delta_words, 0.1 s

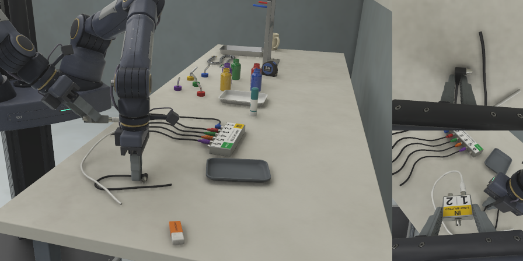R -255 357 986, 66 72 19, 55 -30 -78, 54. L -131 471 897, 0 100 0, -5 0 -100, 9. Camera 483, 1 37 93, 100 -2 0

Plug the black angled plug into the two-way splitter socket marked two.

R right 1 down 1 near 2 close 9 L right 6 up 3 away 4 tipaway 0 close 9
